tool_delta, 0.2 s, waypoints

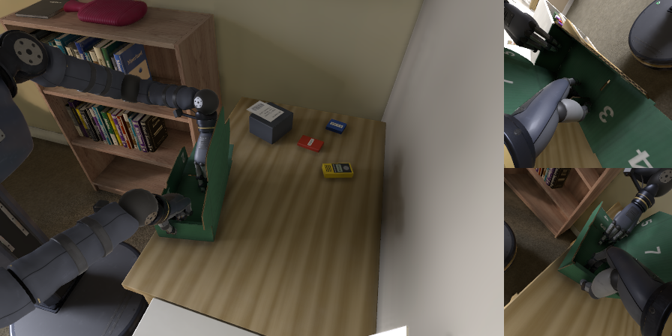R -203 675 457, 10 99 -7, 13 5 99, 16, tips 16 35 123, 23 66 125, 6 66 125, -10 41 60, -22 40 55. L -133 712 690, 23 97 9, 27 -15 95, 24, tips 16 -57 118, 14 -125 113, 3 -67 121, -12 -81 121, -27 -90 109. Base. Camera 1505, -1 71 70, 100 1 0

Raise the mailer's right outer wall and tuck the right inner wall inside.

R498496501474500503484t502515495i499486496m499489496r500501498l500501498 L509504523492504502485t501499500i503505503m501505500r501500501l500499499 B500500500
